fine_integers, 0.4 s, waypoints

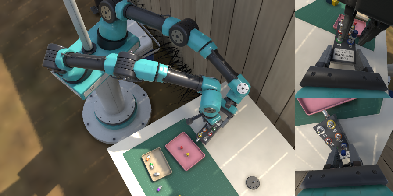R 801 31 105, 4 -1 -100, -96 26 -4, 28. L 818 74 66, 0 -91 -42, -100 0 -1, 60. Camera 1122 -541 1585, -37 29 -88, 74 67 -10
80097,3148,10531,-18887,24751,-477,2843,81782,7361,6625,15208,-15319,9765,5969

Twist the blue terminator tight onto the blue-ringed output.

80077,3174,10603,-18887,24748,-480,43,81721,7305,6738,15166,-15342,9861,4991
